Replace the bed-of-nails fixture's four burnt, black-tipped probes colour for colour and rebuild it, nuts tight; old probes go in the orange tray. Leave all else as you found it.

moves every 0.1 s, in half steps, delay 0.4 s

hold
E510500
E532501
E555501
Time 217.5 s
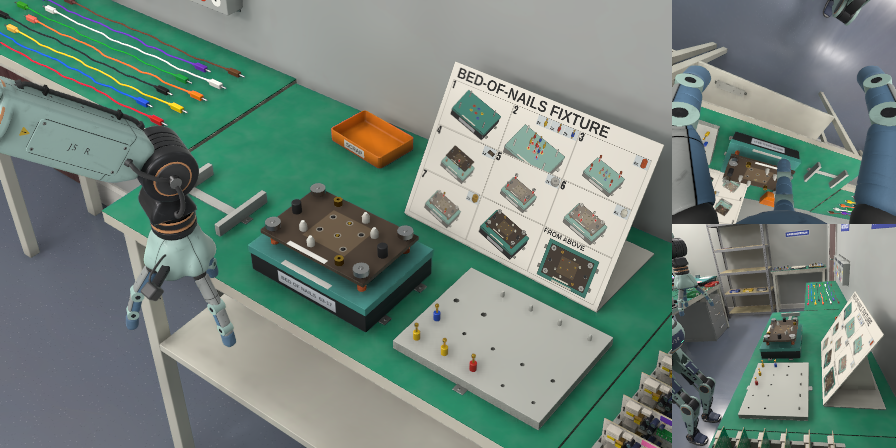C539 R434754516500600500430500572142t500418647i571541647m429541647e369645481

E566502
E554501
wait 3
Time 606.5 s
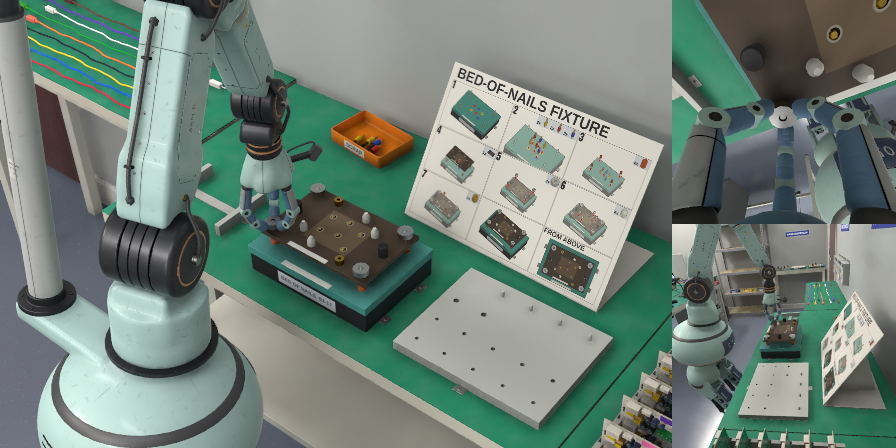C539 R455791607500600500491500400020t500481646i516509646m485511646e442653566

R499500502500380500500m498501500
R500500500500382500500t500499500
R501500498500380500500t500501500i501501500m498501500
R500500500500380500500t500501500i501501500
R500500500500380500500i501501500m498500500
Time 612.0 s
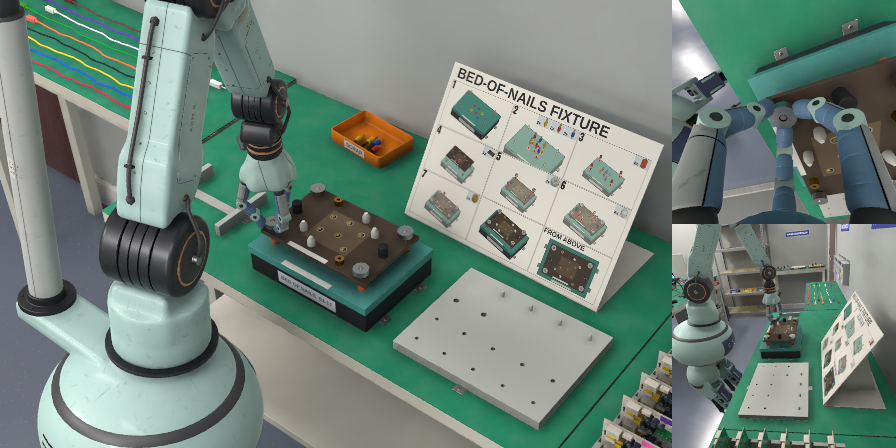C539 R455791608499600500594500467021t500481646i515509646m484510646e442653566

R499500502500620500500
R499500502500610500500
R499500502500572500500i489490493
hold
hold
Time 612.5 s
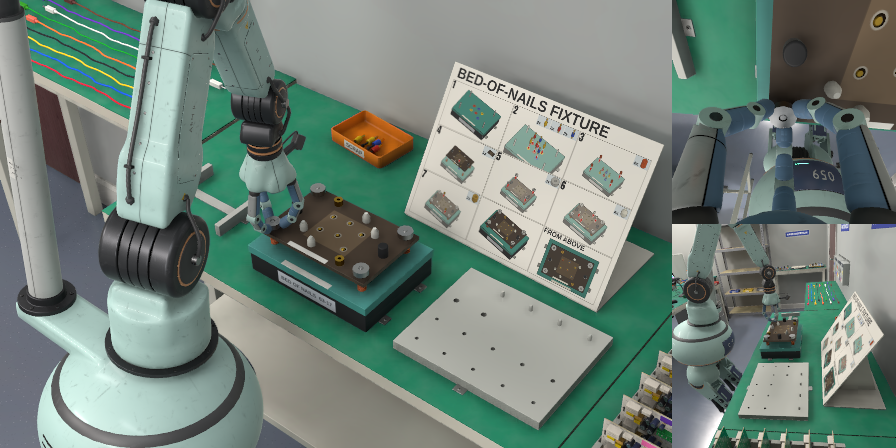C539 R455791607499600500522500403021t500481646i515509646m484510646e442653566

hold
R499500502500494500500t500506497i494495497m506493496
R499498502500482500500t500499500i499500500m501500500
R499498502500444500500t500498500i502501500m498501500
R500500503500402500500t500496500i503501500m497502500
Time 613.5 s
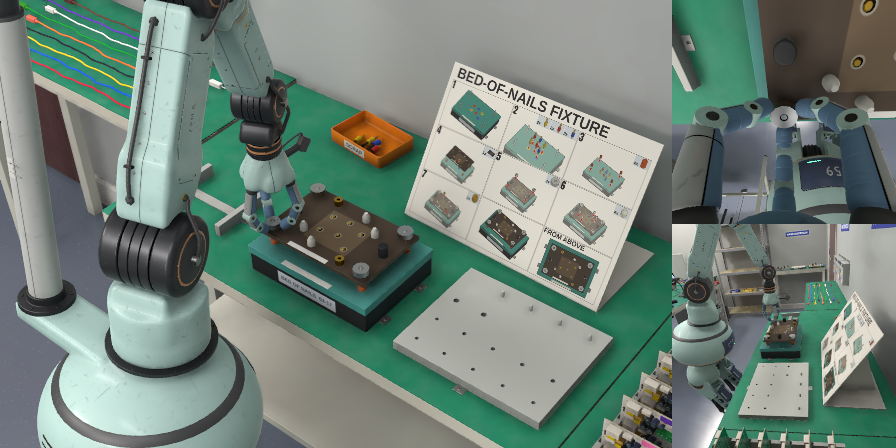C539 R455791608499600500560500420028t500476646i518511646m481511646e442653566

R500500500500380500500i501500500m499500500
R500500500500380500500i501500500
R500500500500378500500
R500500500500380500500
R500500500500382500500
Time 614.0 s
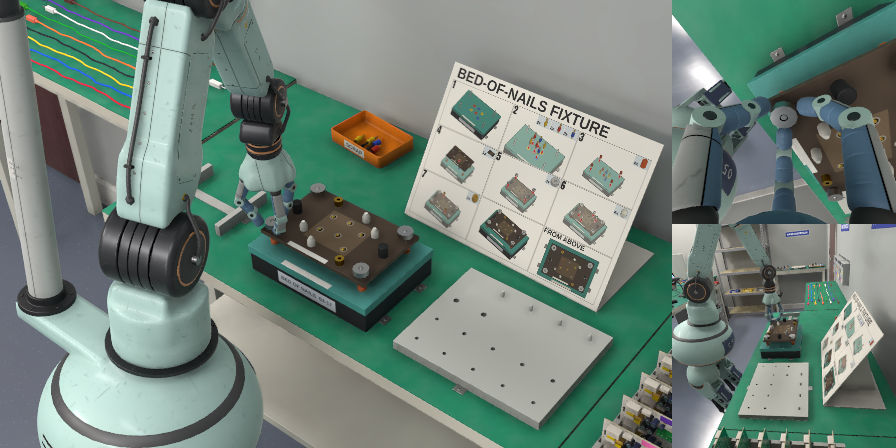C539 R455791608500600500598500519031t500476646i520512646m480512646e442653566

R500500500500380500500
R500500500500378500500
R500500500500382500500
R500500500498380499500
R500500500498380499500
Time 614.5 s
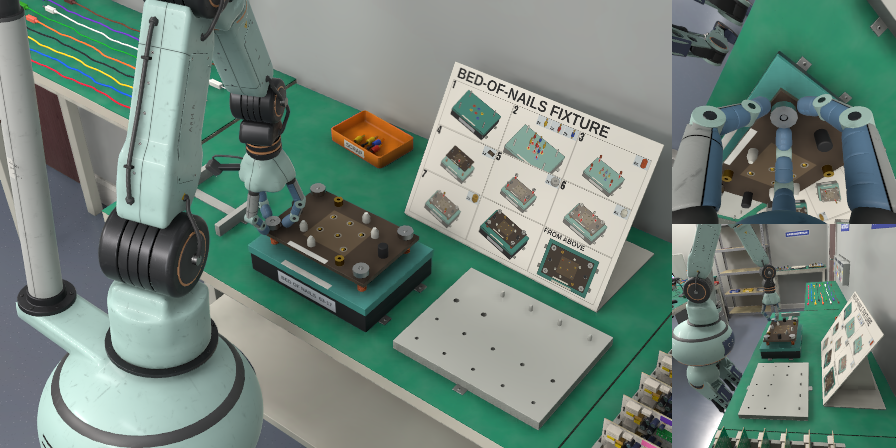C539 R455791608500600500525500597031t500476646i521512646m480512646e442653566

R500500500500380500500
R500500500500380500500
R501500498500380500500
R500500500500378500500
R500500500500380500500
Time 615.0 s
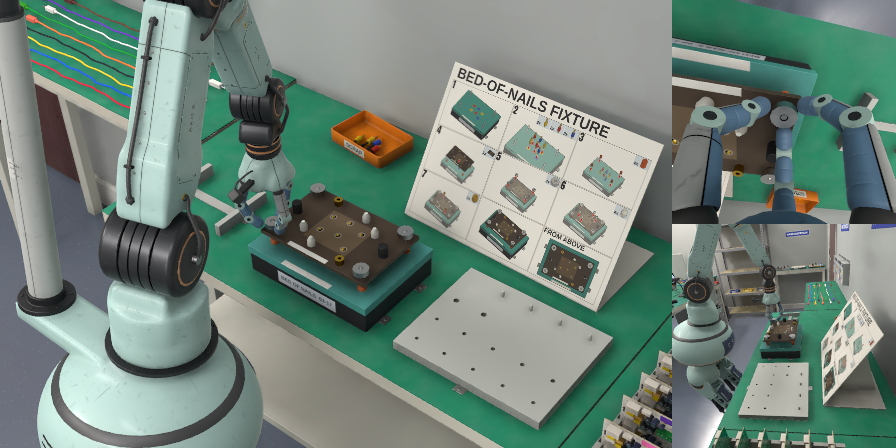C539 R455791608500600500432500573031t500476646i521512646m480512646e442653566

R500500500500380500500
R500500500500380500500
R500500500500380500500
R500500500500388500500
R500500500500430500500
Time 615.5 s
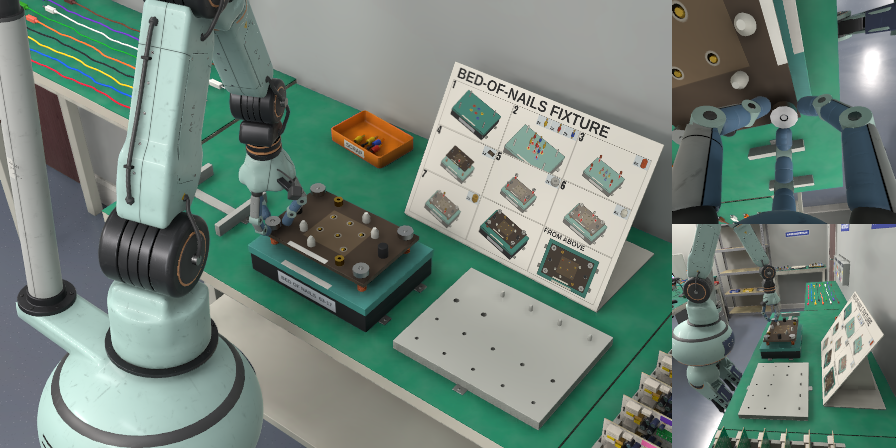C539 R455791608500600500404500470031t500476646i521512646m480512646e442653566

R500500500500474500500
hold
hold
R500500500500502500500t500505500i496498500m504498500
R500500500500504500500
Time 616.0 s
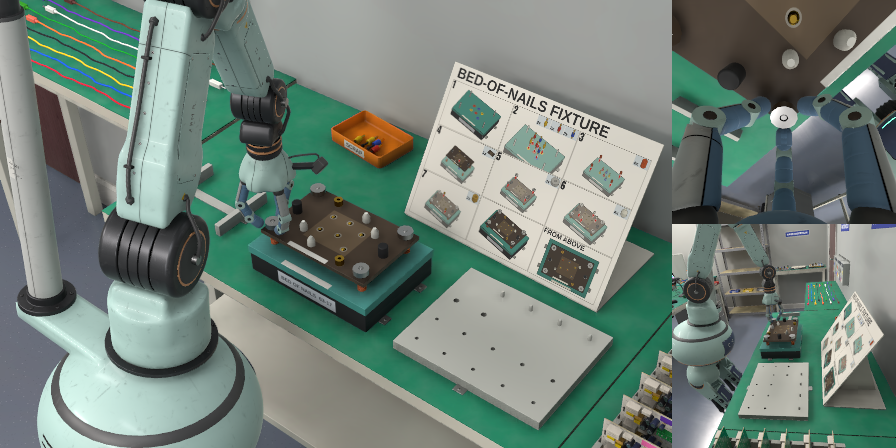C539 R455791608500600500451500413031t500476646i521512646m480512646e442653566

R500500500500504500500t500505500i496498500
R500500500500514500500t500499500i496498500m504498500
R498500499500554500500t500503499i497498499m503498499
R498502499500596500500t500508496i491495495m509494495
R500502500501616498500t500513494i485492491m514491491
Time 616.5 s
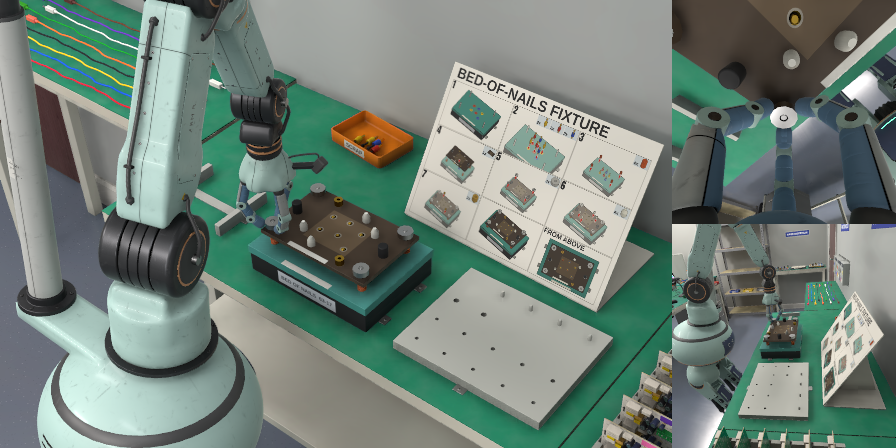C539 R455791608500600500449500414024t500480647i518510647m482510647e442653566

R502500501500620500500t500514494i485492491m514490491
R502500501500620500500i486492492
R500500500500620500500
R500498500500622500500i486491492m513488492
R500500500500622500500
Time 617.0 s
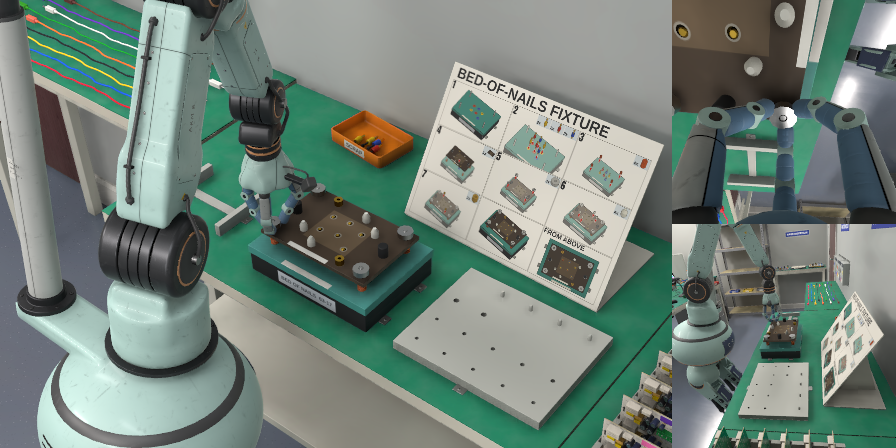C539 R455791608500600500401500489021t500481646i516509646m485511645e442653566

R501500498500622500500
R501498498502620501500
R501500498502622501500
R501500498500622500500
R500498500500620500500
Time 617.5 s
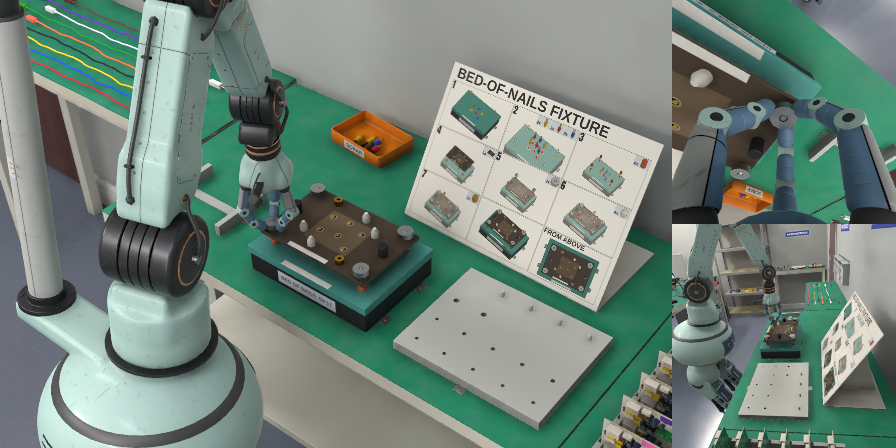C539 R455791608501600500438501578021t500482646i516509646m485511646e442653567

R500500500500620500500
R501500498500620500500
R500498497502622501500m512488492
R498500499502622501500
R500500500500620500500
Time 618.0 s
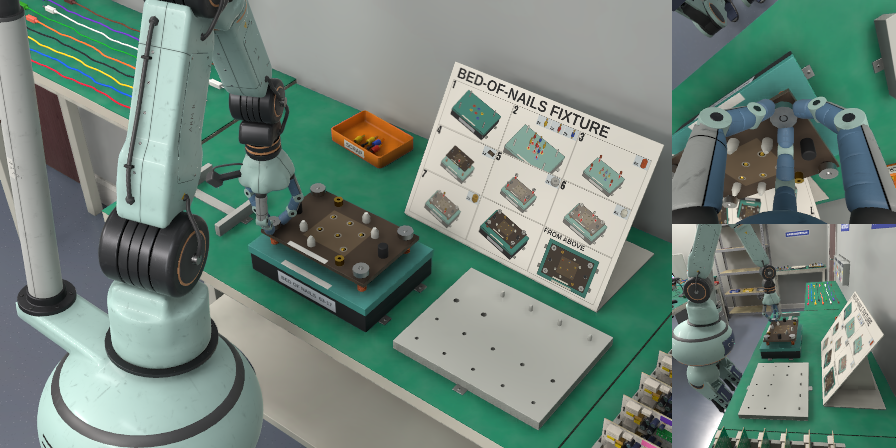C539 R455792608500600500544500590021t500481646i516509646m485511646e442653567

R498498499500622500500
R498500499500622500500
R500500500500622500500
R498498499500618500500
R498500499500622500500
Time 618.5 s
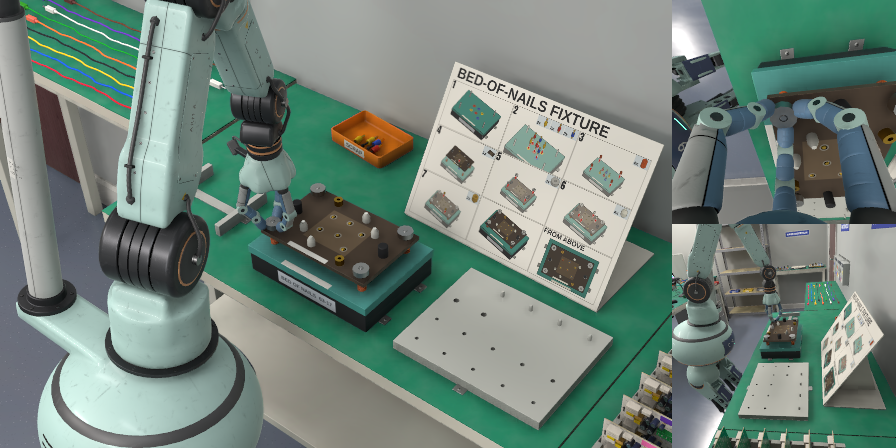C539 R455792608500600500600500500021t500482646i516510646m485511646e442653567

R500500500500622500500i486491493m511487493
R500498500500620500500
R500500500501612498500
R500500500500570500500
hold
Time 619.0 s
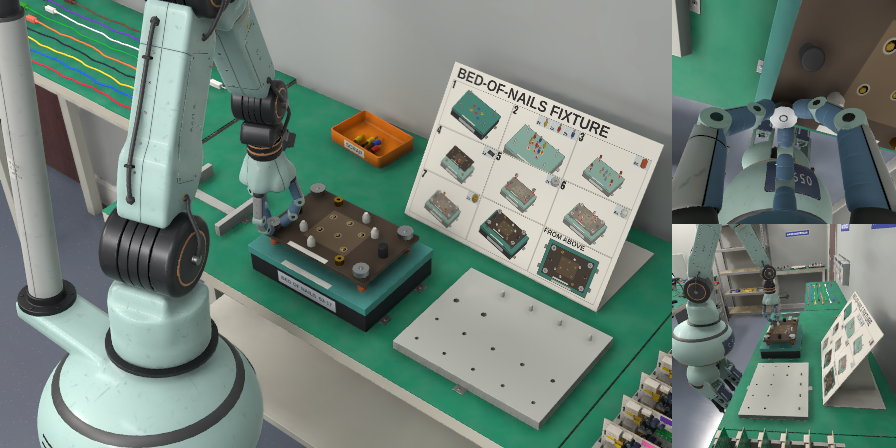C539 R455792608499600500532500405021t500481646i516509646m485510646e442653567

R499500502500504500500t500511495i490492495m510489494
Rt500509496i493494496m508491495
Rt500510495i491493495m508490494
Rt500508496i493494496m507492496
R500500500500496500500t500503499i497498499m502497499
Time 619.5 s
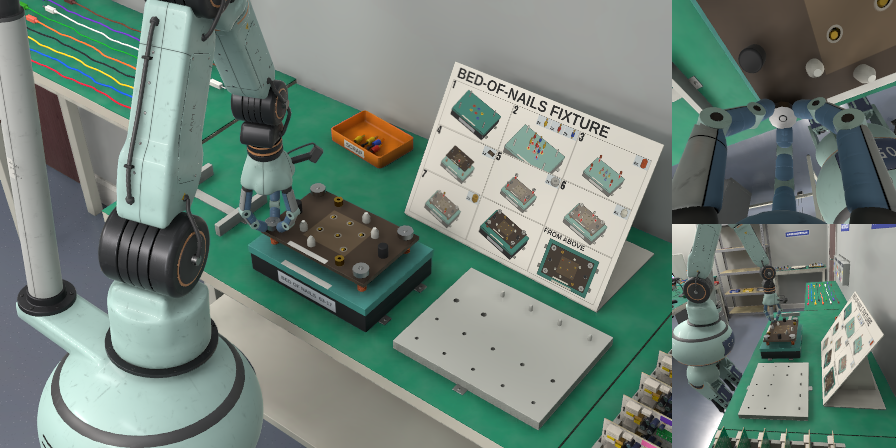C539 R455792607499600500490500401021t500481646i516510646m484510646e442653567

R500500500500484500500t500499500i501501500m499501500
R499500502500444500500t500497500i503502500m497502500
R499500502500404500500t500496500i504501500m497502500
R500500500500384500500
R501500498498384499500i502500500
R500500500500384500500i501501500m499500500
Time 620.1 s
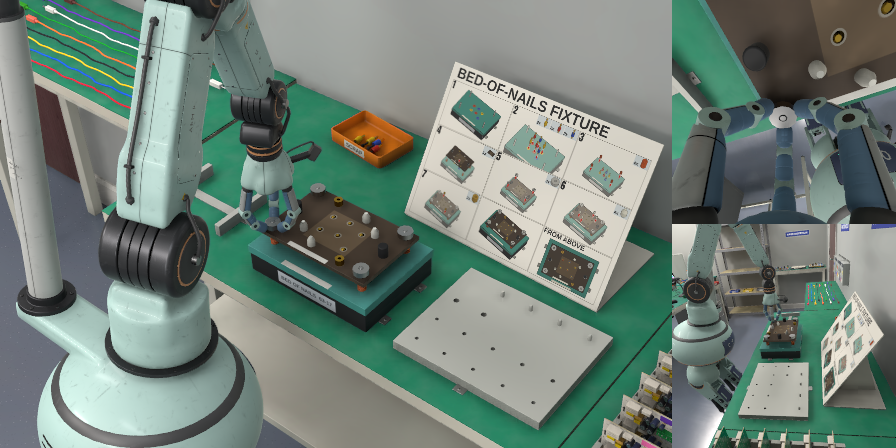C539 R455792608499600500508500400025t500479647i517512647m483511646e442653567

R500500500500384500500i501501500m499500500
R500500500500382500500m499500500
R500500500500380500500
R500500500500382500500
R500500500500384500500
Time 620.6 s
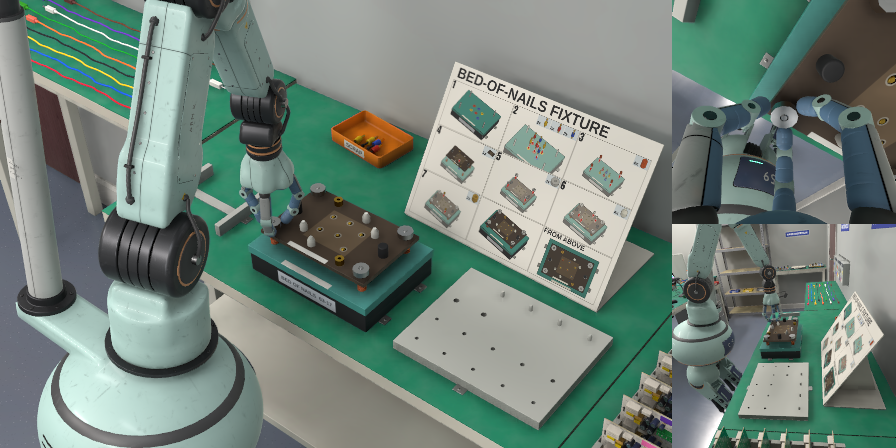C539 R455792608500600500596500471031t500476647i520512646m480512646e442653567

R500500500500382500500
R500500500500382500500
R500500500498382499500
R500500500498382499500
R500500500500382500500
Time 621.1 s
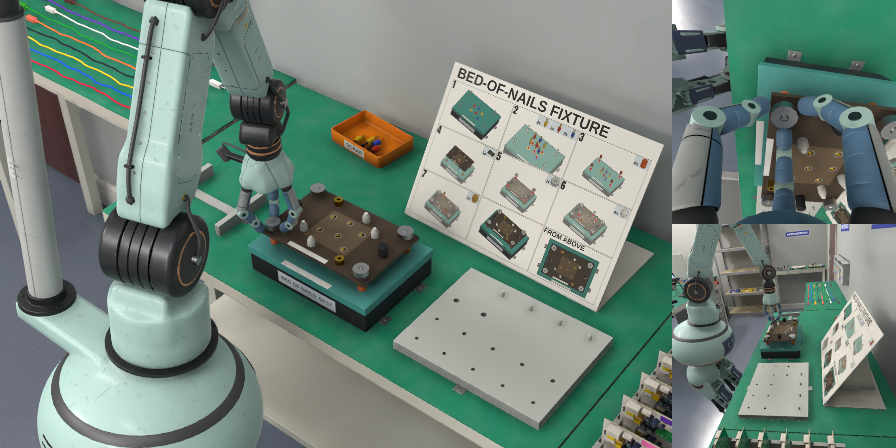C539 R455792608500600500577500564032t500476647i521512647m480512646e442653567

R500500500500382500500
R500500500500382500500
R500500500500384500500
R500500500500382500500
R500500500498380499500
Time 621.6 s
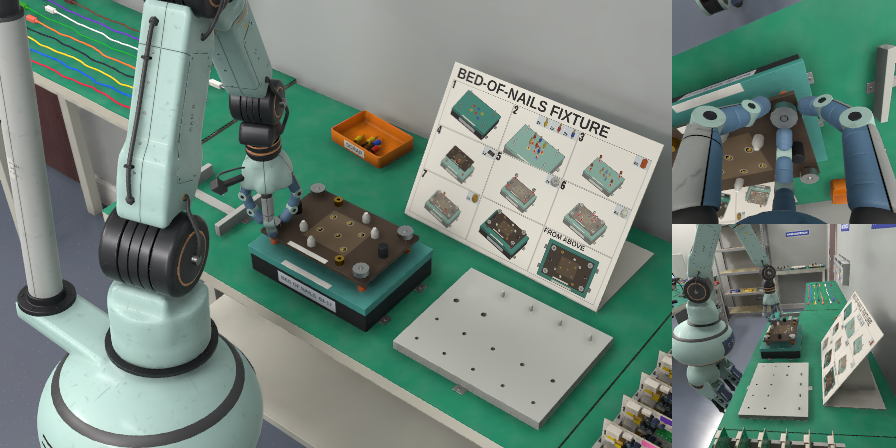C539 R455792608500600500477500597032t500476647i521512647m480512646e442653567

R500500500498380499500
R500500500500390500500
R500500500500432500500
hold
R500500500500496500500
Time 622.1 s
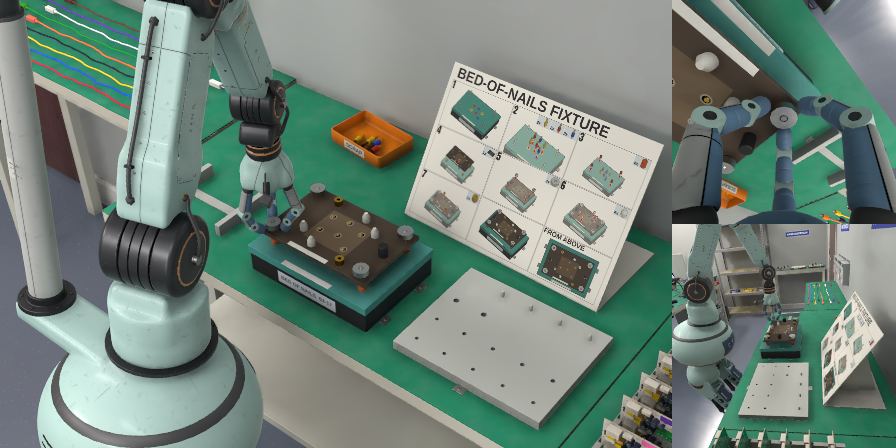C539 R455792608500600500401500513032t500476647i521512647m480512646e442653567

hold
hold
R500500500500502500500t500505500i496497500m504498500
R500500500500506500500
R500500500500514500500t500505500i496497500m504498500
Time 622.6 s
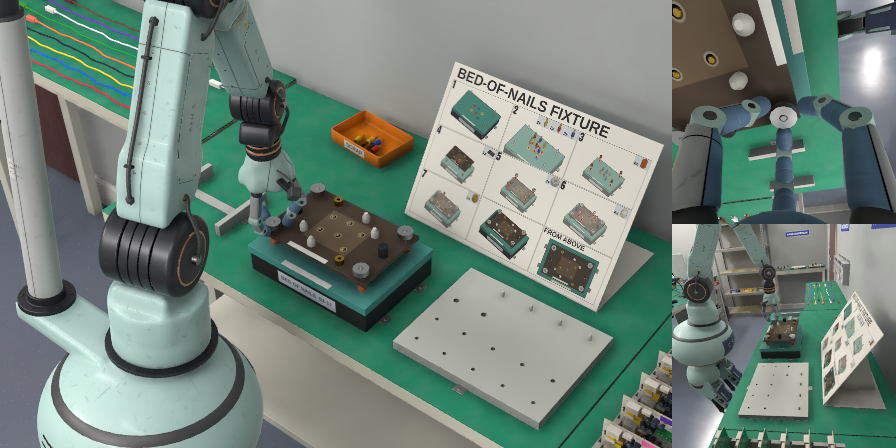C539 R455792608500600500400500493032t500476647i521512647m480512646e442653567

R500500500500528500500i496497500m504497500
R500500500500554500500t500503499i497498499m502498499
R500500500500578500500t500507496i490496495m508494495
R500502500500588500500t500512494i485493492m513491492
R500500500500590500500t500513494i484493491m515490491
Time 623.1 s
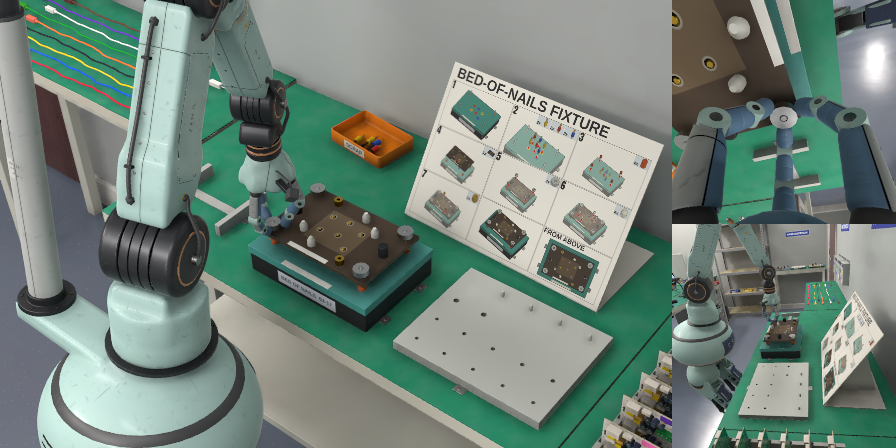C539 R455791608500600500400500505024t500480647i518510647m483511647e442653566

R500498500500590500500i484492492m515489492
R500500500500592500500m514489492
R500500500500592500500
R500498500500592500500
R501500498500590500500
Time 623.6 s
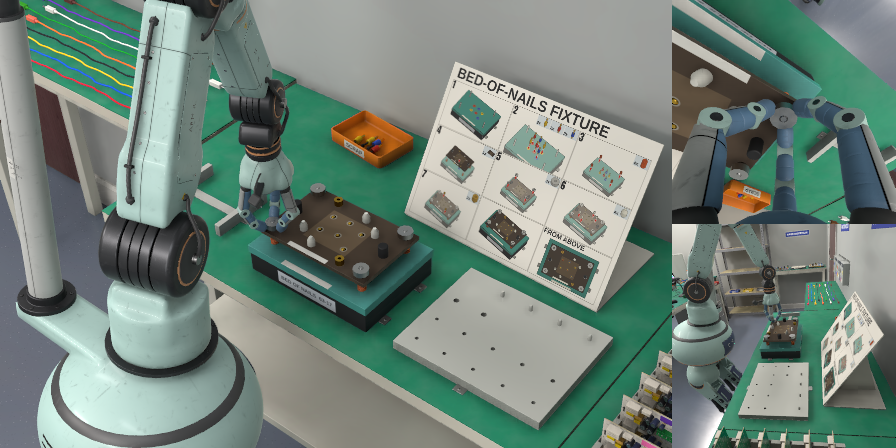C539 R455792608500600500439500579021t500482646i516509646m484511646e442653567

R501500498500590500500
R501498498500590500500
R501500498500592500500
R501500498500590500500
R501498498500590500500
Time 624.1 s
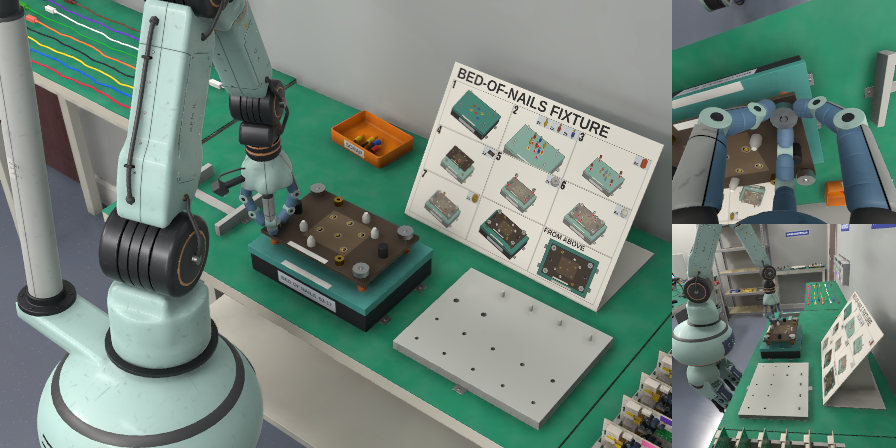C539 R455792608500600499510501599021t500482646i516509646m484511646e442653567

R501500498501590498500
R501500498501590498500
R500498497502590501500i484492491m512488492
R501500498502590501500
R501500498500592500500
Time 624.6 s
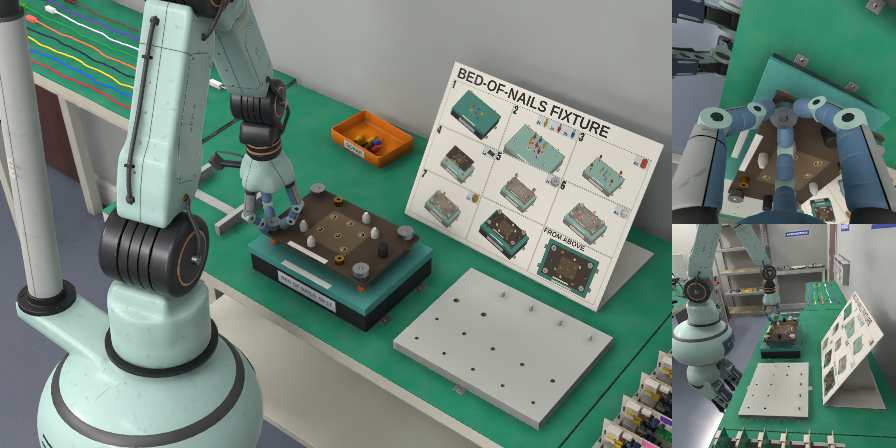C539 R455792608500600499582500558021t500482646i516509646m485511646e442653567

R498498499500590500500
R498500499500590500500
R498500499500590500500
R498498499500592500500
R498498499500592500500
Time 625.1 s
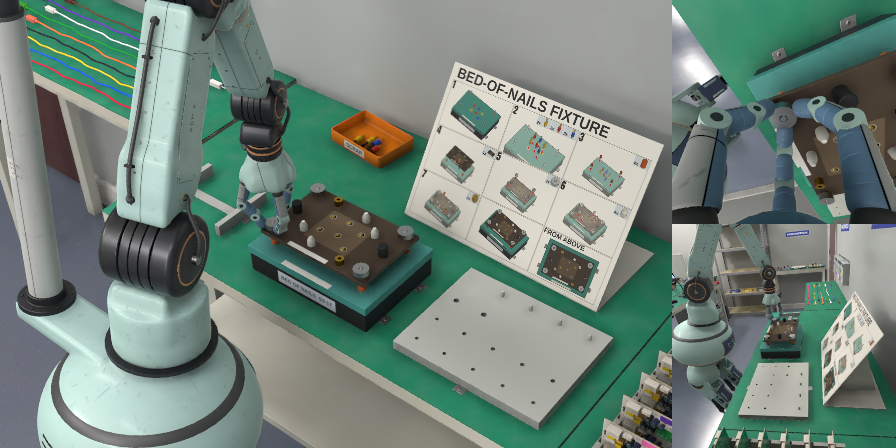C539 R455792608500600500595500469021t500481646i516509646m484510646e442653567

R500500500500590500500i483494491m511486492
R500500500500588500500
R500500500500484500500i481497491m509484492
R500500500500448500500
hold
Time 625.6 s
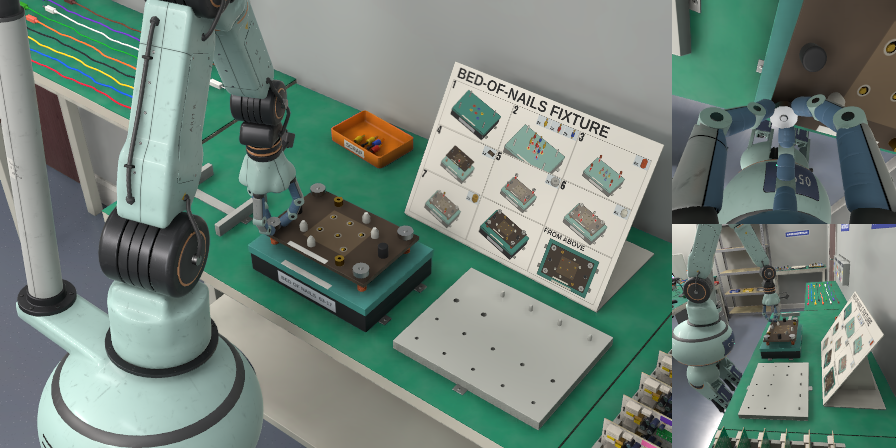C539 R455792607500600500548500412021t500481646i518507646m486512645e442653567

hold
Ri485494492m511485492
R500500500
hold
hold
hold
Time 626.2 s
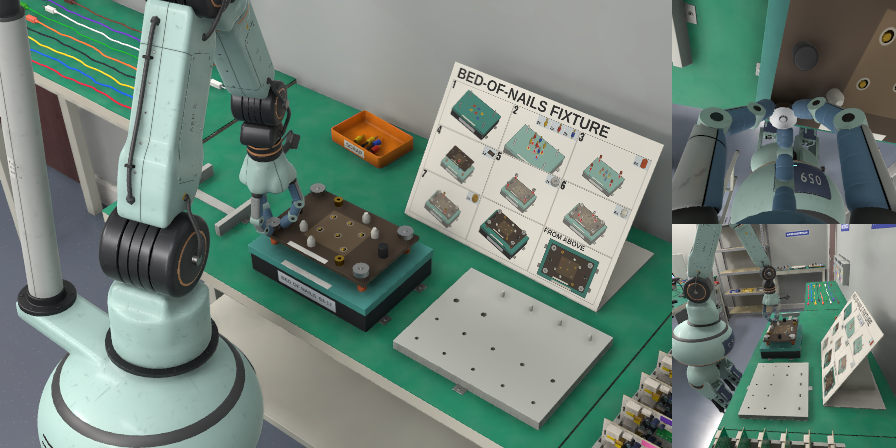C539 R455792608500600500554500416021t500481646i515509645m484510646e442653567

R498500499t500511495i487495494m510488493
R498500499500498500500t500505498i495498498m504495498
Rt500499500i501500500m499500500
R498498499500498500500t500497500i502501500m498501500
R498486499t500495500i504502500m496502500
R498472499500496500500t500490500i509506500m490505500
R501456498500484500500i509505500m492504500
R506442495500466500500i506504501
R523432477500440500500m498501501
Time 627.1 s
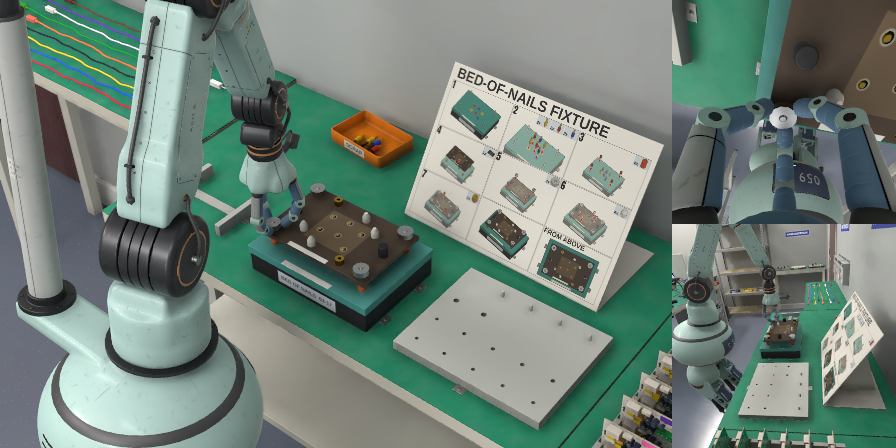C539 R455791607499600500555500417025t500479647i518510646m483511646e442653566

R539432459498414499500
R554450446498400499500
R562470439498392499500
R563482438498386499500
R562486439498388499500
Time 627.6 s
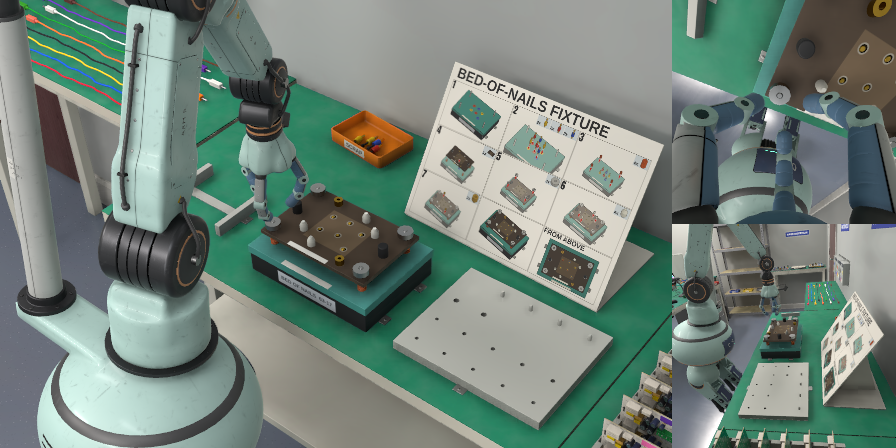C539 R458777604500600500580501441045t500469647i526515647m474515646e437646550

R562488439498388499500
R563486438498386499500
R566486434498386499500
R567486433498388499500
R571484431498394499500
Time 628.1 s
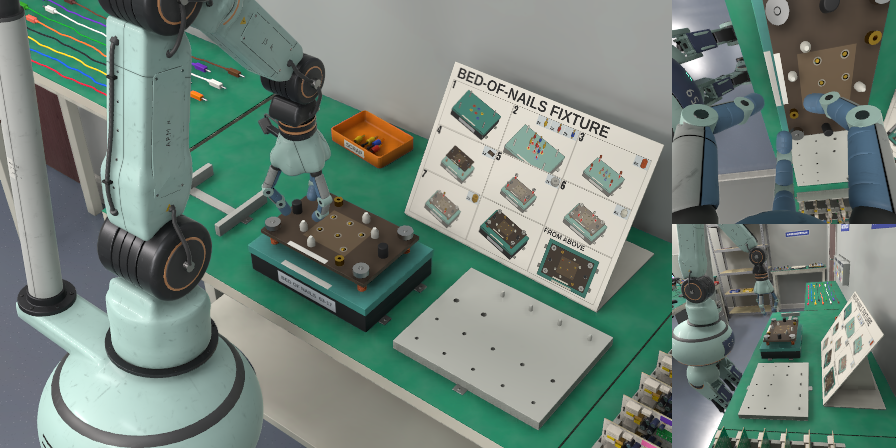C539 R474769588500600501593500537045t500469647i526516647m474515647e434644542

R569484434497410498500
R556488444497432498500
R541492461498458499500
R523498480498480499500
R509500492
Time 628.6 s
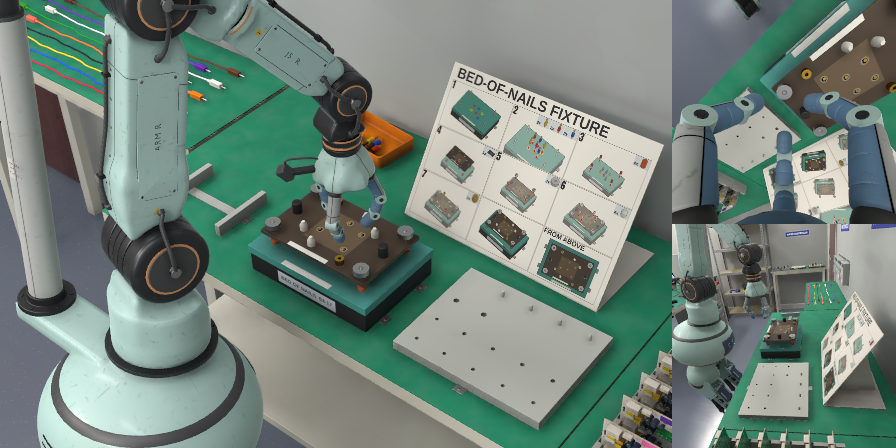C539 R494765569499600501511499599045t500469647i526516647m474515647e435644540

hold
hold
R491504521t500505500i496497500m504497500
R483508545500498500500t500504499i495497498m505497498
R474512573500494500500t500504500i496498500m503498500
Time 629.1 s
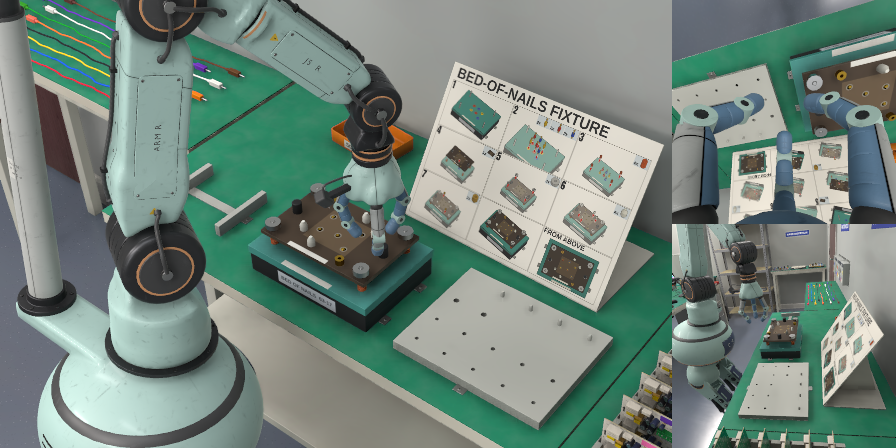C539 R499764563500600500491500600045t500469647i526516647m474515647e437645541

R467514596500494500500t500504499i494497498m506496498
R459516612500492500500t500499500i501500500m499500500
R456518623502490501500t500505499i494496498m506496498
R453520626502490501500t500500501i502501501m498501501
R453522626502488501500
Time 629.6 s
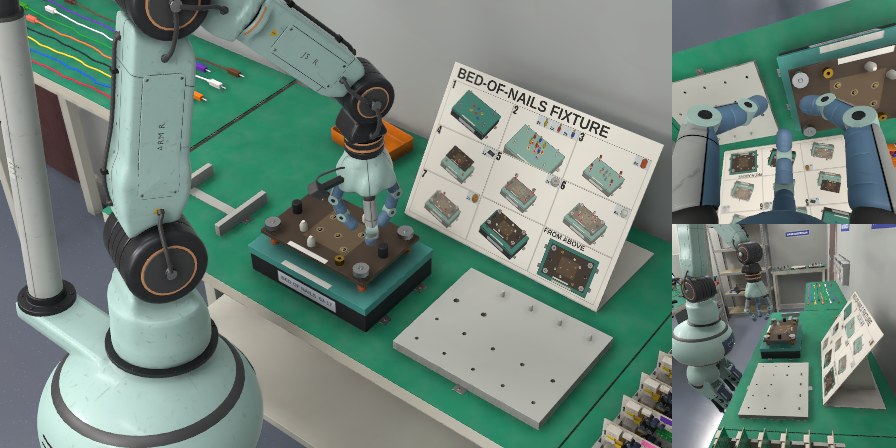C539 R495766575500600500489500599036t500474646i522513646m478513646e439645543

R452524627503488500500
R455530624503490500500t500499500
R460542611502492501500
R466556593502492501500
R479562557
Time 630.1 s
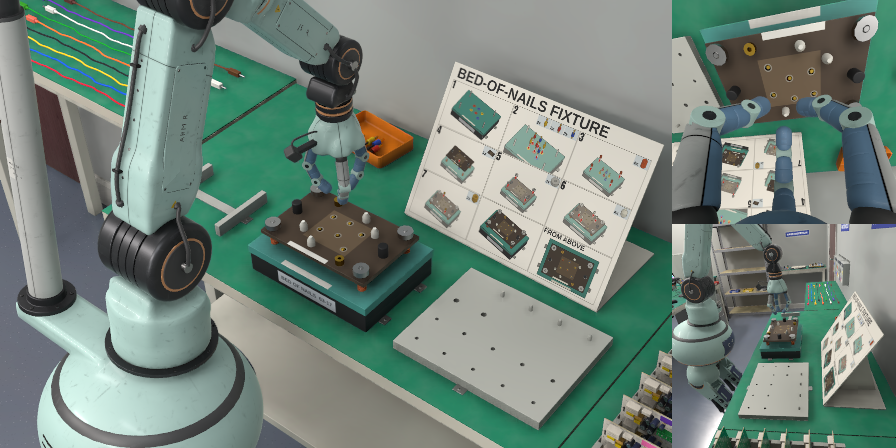C539 R483771607500600499479501598032t500475647i521512646m479512646e445650558

R492558524504496501500
R500548507
R500536500
R500526500
R500516500
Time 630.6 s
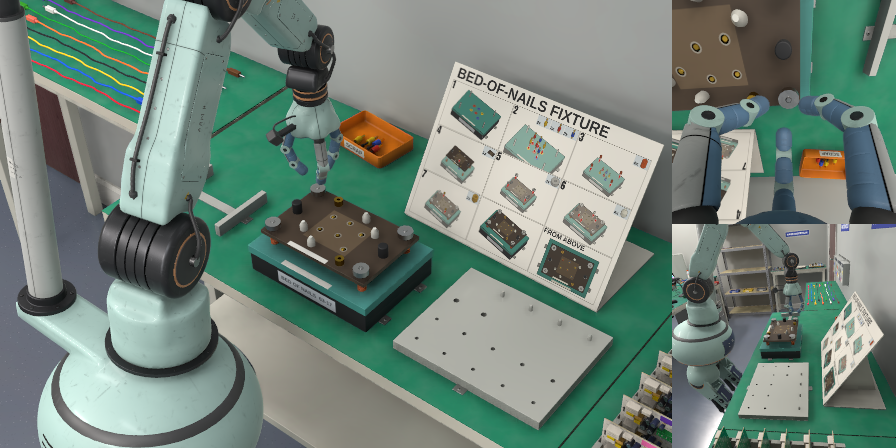C539 R474784630500600499473501596034t500475647i522513646m478512647e449660576

R500508500
hold
hold
hold
R500500500500502500500t500505500i496498500m504498500
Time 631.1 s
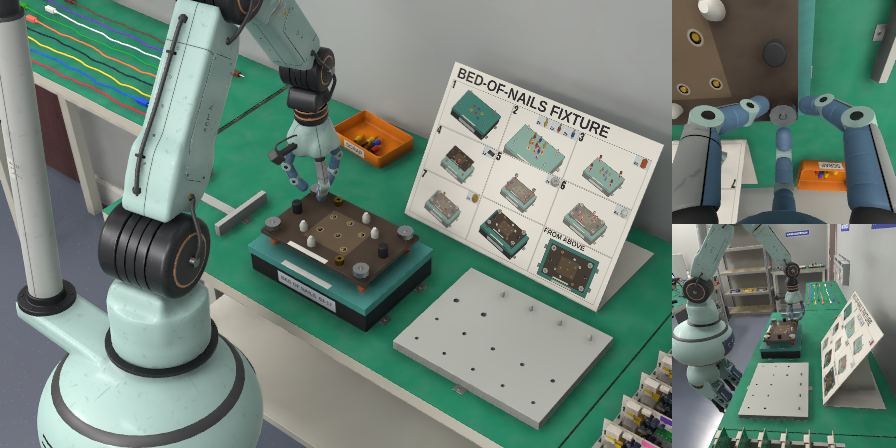C539 R474792631500600500472500596034t500475647i522513646m478512647e451662579

hold
R501500498500504500500t500505500i496498500m504498500
R501500498500506500500t500505500i496497500m504498500
R500500500500514500500t500505500i496497500m504497500
R500500500500526500500t500501500i499499500m500499500
R500500500500544500500t500505498i494497497m506496497
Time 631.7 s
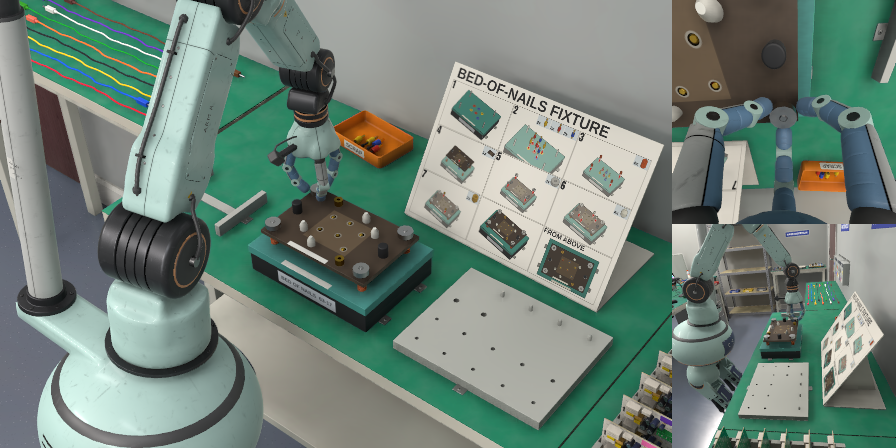C539 R474792631500600500474500597026t500479647i518511646m481511647e451662579

R500502500499558502500t500510495i488494494m512492493
R500500500499564502500t500514493i483492491m517489490
R500500500500566500500m515490491
R499500502501568498500i482494491m513489492
R499498502500566500500i481496491m512487492
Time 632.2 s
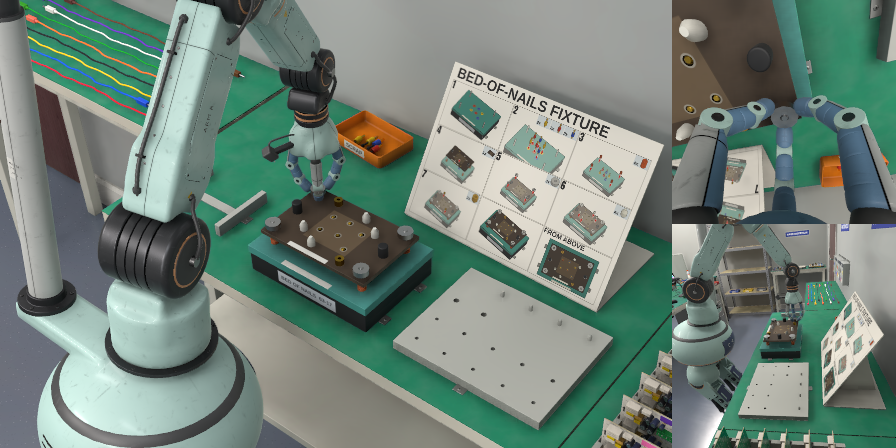C539 R474792630500600500512500599022t500482647i518508646m484511646e451663579

R502498501500548500500t500511495i483500493m509486493
R502498501500532500500t500512494i481501492m510483492
R500500500500498500500i480503492
Rm509482492
Ri480503492m509482492
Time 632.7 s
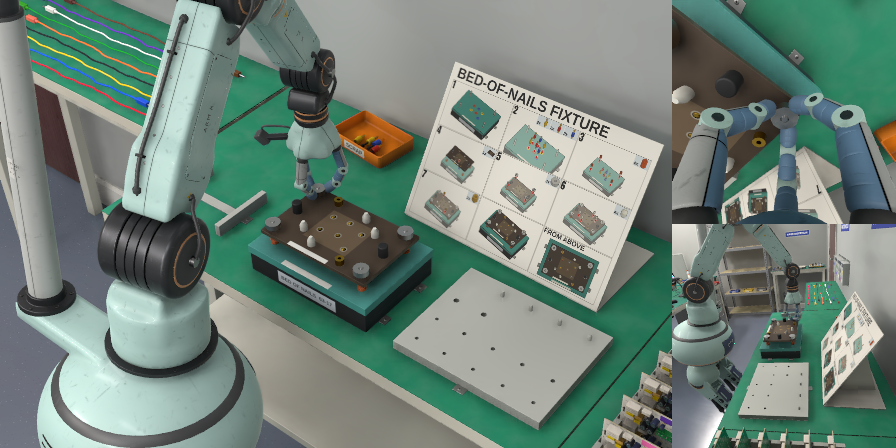C539 R474792630500600499560500580020t500483646i518504645m487513646e451663579

hold
Ri480504492m510481491
Rt500510496i483503494m509484493
R501500498500500500500t500504498i493500498m504494498
R501500498500498500500t500499500i501500500m500501500
Rt500497500i502501500m498501500
Rt500496500i503503500m496502500
R500490500t500488500i508508500m489503500
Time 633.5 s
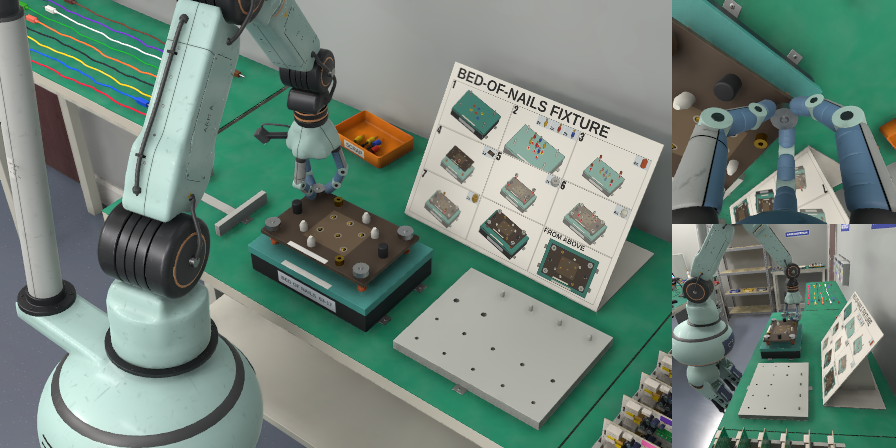C539 R474792630500600499557500582021t500482646i517505646m485513646e451663579

R500474500t500490500i509510500m490502500
R501458498i506508500
R499446494500502500500i502504500m497500500
R494428478
R488416453
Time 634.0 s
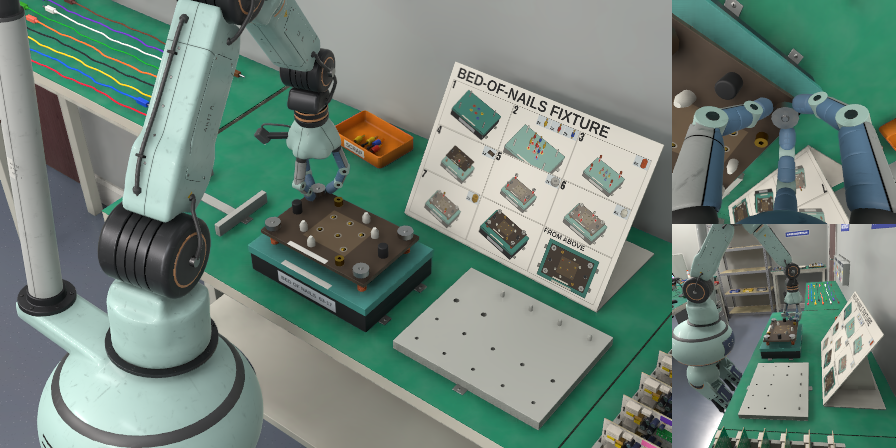C539 R474790630500600499556501583035t500474646i523509646m479515646e450661578

R484420429
R479438416
R482460425
R486474446
R494486472
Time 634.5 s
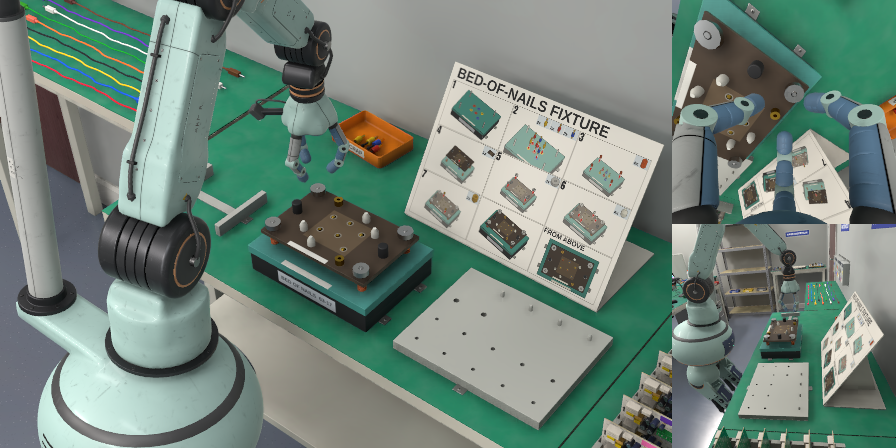C539 R472770621500600500557500582045t500470646i527515646m474516646e443651561

hold
hold
R500502500
hold
hold
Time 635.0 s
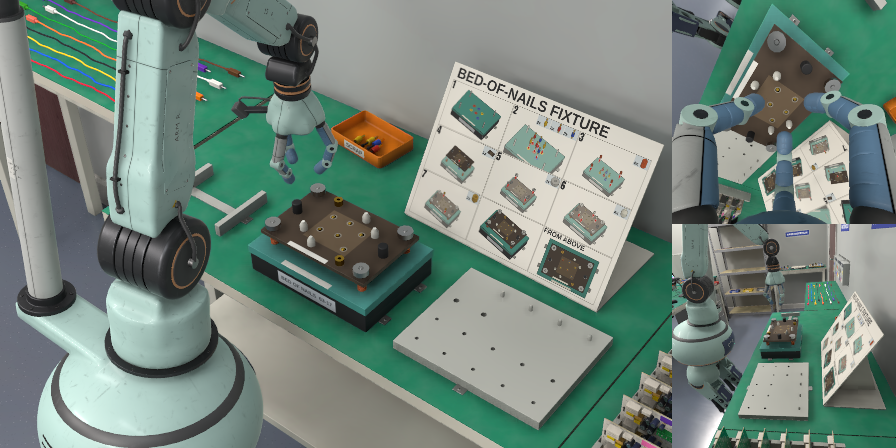C539 R469764609500600500557500582045t500470646i527515646m474516646e437646549

hold
hold
hold
hold
hold
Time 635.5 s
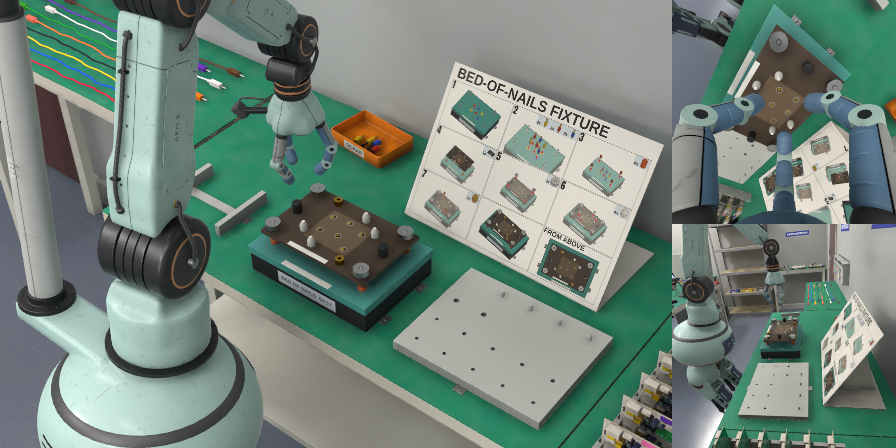C539 R469764609500600500557500582045t500470646i527515646m474516646e437646549

hold
hold
hold
hold
hold
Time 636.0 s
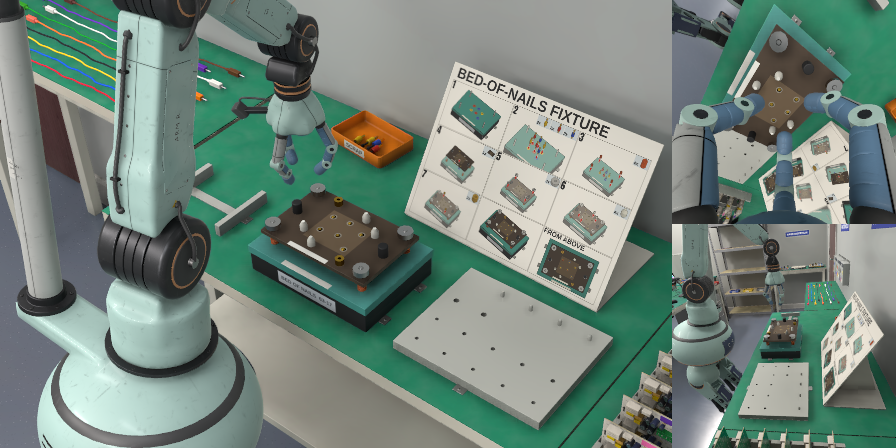C539 R469764609500600500557500582045t500470646i527515646m474516646e437646549

done
